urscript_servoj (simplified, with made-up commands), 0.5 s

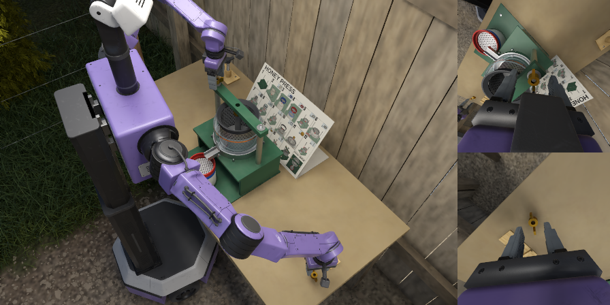R joints 74 77 67 72 -64 -61 -62, 417 -588 60, 0 0 -100, -94 34 0, 42. L joints 128 43 64 124 87 92 -3, 387 120 369, 0 0 -100, 73 68 0, 66. Torso joints 770. Base. Camera -50 -888 1394, 26 54 -80, 89 -45 -1
right: servoj([1.2957, 1.3422, 1.1623, 1.2509, -1.1092, -1.0604, -1.0806])
right: rq_move(142)
left: servoj([2.2425, 0.7484, 1.1190, 2.1601, 1.5151, 1.6080, -0.0499])
left: rq_move(77)
set_torso([0.770])
set_base([0.000, 0.000, 0.0000])

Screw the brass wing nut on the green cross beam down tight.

left: servoj([2.2679, 0.7499, 1.1338, 2.1437, 1.5357, 1.6442, 0.0582])
set_base([0.000, 0.000, 0.0004])
